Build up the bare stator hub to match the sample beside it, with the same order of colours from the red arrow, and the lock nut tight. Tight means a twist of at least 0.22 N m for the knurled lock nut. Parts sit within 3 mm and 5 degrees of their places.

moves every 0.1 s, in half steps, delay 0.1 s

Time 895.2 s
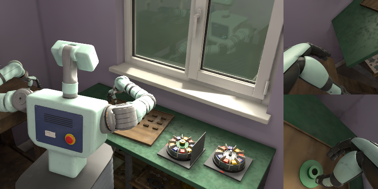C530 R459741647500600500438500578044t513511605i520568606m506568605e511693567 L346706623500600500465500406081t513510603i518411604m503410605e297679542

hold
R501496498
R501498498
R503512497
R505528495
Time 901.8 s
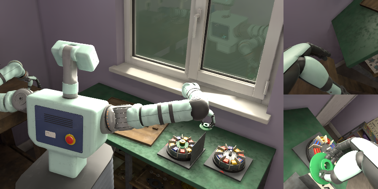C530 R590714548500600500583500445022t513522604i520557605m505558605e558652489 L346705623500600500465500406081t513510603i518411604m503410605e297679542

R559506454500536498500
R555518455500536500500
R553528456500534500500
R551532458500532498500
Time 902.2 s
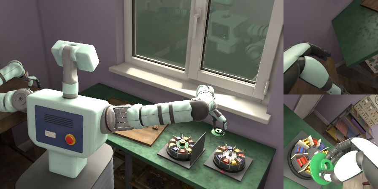C530 R603717538499600500564501424022t513522604i520557605m505558605e559654490 L346705623500600500465500406081t513510603i518411604m503410605e297679542

R550530461500530498500
R547524464500528498500
R536516470500524498500
R526510479500518498500
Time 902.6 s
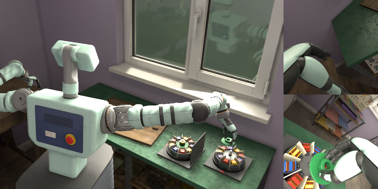C530 R614724530499600500546500411022t513522604i520557605m505558605e560659494 L347705623500600500465500406081t513510603i518411604m503410605e297679542

R515512486500510498500
R504516493
R500510498
R498502500
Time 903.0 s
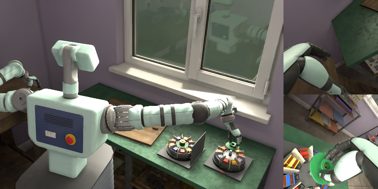C530 R617727527500600499540499408022t513522604i520557605m505558605e561661495 L346705623500600500465500406081t513510603i518411604m503410605e297679542

hold
hold
hold
R498500499
R498504499
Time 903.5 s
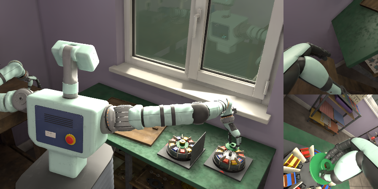C530 R617728528500600499540499408022t513522604i520557605m505558605e561661495 L346705623500600500465500406081t513510603i518411604m503410605e297679542

R498506499e500498506 Le499500502
R497504497
R498504499
R498506499
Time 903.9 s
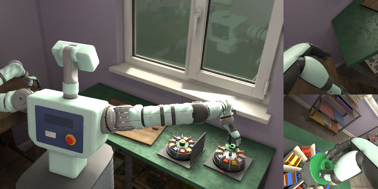C530 R616729528500600499540499408022t513522604i520557605m505558605e561661496 L346705623500600500465500406081t513510603i518411604m503410605e297679542

R498506499
R498506499
R498506499
R500506498
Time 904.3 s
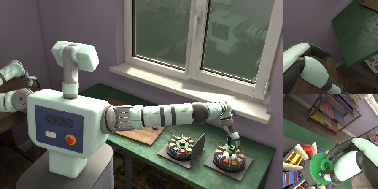C530 R616732528500600499540499408022t513522604i520557605m505558605e561662496 L346705623500600500465500406081t513510603i518411604m503410605e297679542

R500506498
R500508498
R500508498
R498508499
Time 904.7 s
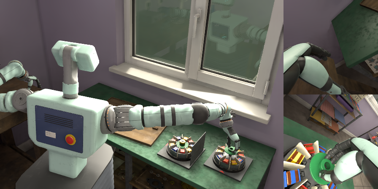C530 R616734528500600499540499408022t513522604i520557605m505558605e561663497 L346705623500600500465500406081t513510603i518411604m503410605e297679542

R498508499
R498508499
R498506499
R500506498
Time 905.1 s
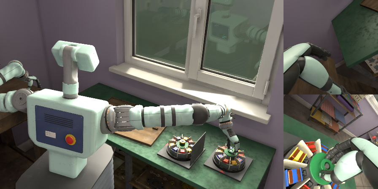C530 R616736528500600499540499408022t513522604i520557605m505558605e561664498 L346705623500600500465500406081t513510603i518411604m503410605e297679542

R500508498
R500508498
R500508498t500515496i499493498
R498508499
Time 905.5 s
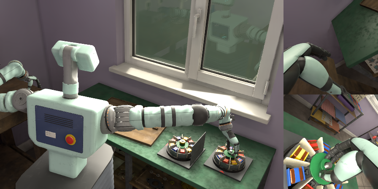C530 R616739528500600499540499408022t513522604i520557605m505558605e561665498 L346705623500600500465500406081t513510603i518411604m503410605e297679542

R498508499
R500506498
R500504498
hold
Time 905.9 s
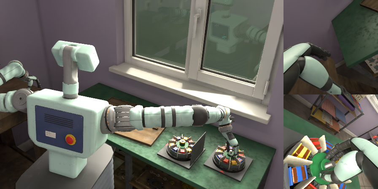C530 R616741528500600500540499408022t512522604i520557605m505558605e561666499 L346705623500600500465500406081t513510603i518411604m503410605e297679542

hold
Rt501509498i499496499m500495499
Rt500502500i500499500m500499500
Rt500499500i500501500m500501500
Rt500498500i500501500m500502500
Rt500498500i500502500m500502500
R500496498t500497500i500503500m500503500
R498480499t500496500i500503500m500504500
R498458499m500502500
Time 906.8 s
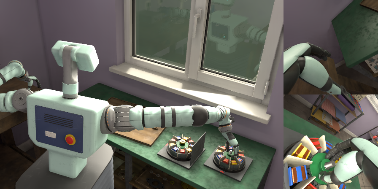C530 R616739528500600499540499408030t512519604i520561605m505562605e561666498 L347705623500600500465500406081t513510603i518411604m503410605e297679543

R500436498t500492500i500507500m500506500
R500422498i500506500
R500418498m500504500
R498418499
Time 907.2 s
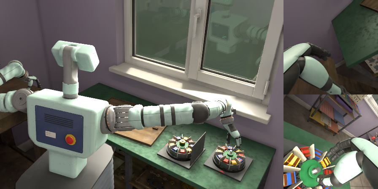C530 R616724527500600500540500408043t512512604i520567605m505568605e560659495 L346705623500600500465500406081t513510603i518411604m503410605e297679542

R498418500
R500422498
R500452498
hold
